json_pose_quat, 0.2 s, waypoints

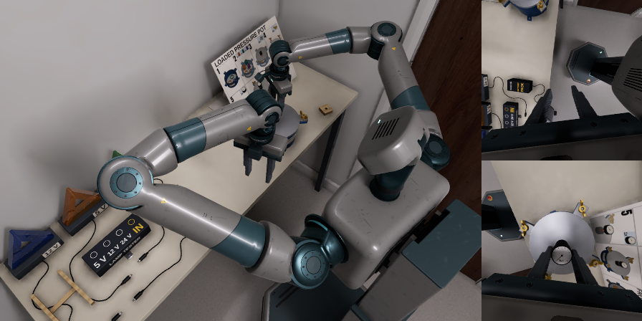R 622 -202 149, 0 0 -100, 96 -27 0, 48. L 338 136 328, 0 0 -100, -89 -46 0, 50. Base. Camera -99 546 1189, 47 -37 -80, -63 -78 -1
{"right": {"position": [0.622, -0.202, 0.149], "rotation": [0.001, -0.796, -0.605, -0.001], "gripper": 0.048}, "left": {"position": [0.338, 0.136, 0.328], "rotation": [0.000, -0.853, 0.522, -0.001], "gripper": 0.050}, "base": [0.000, 0.000, 0.000]}

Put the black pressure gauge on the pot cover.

{"right": {"position": [0.622, -0.202, 0.147], "rotation": [0.001, -0.798, -0.602, -0.001], "gripper": 0.039}, "left": {"position": [0.338, 0.135, 0.328], "rotation": [0.002, -0.853, 0.521, 0.001]}, "base": [0.000, 0.001, 0.000]}
